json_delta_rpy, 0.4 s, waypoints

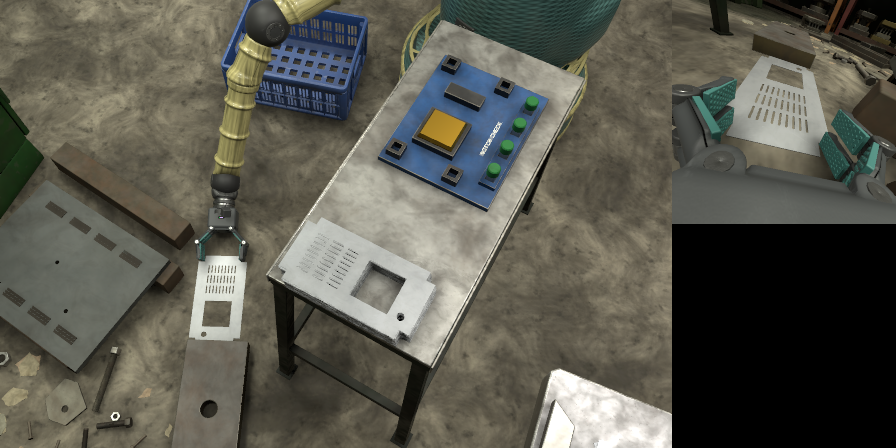R 999 -119 25, 67 69 -27, 72 -70 0, 107. Base. Camera 1239 674 1721, -29 -34 -89, -73 68 -2

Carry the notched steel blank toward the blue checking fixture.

{"arm": {"position": {"x": 2.4, "y": 3.1, "z": 0.1}, "rotation": {"roll": 0.3, "pitch": -0.4, "yaw": -0.2}, "grip": 0.94}, "base": {"forward": 0.1, "left": 0.0, "turn_left": 0.0}}
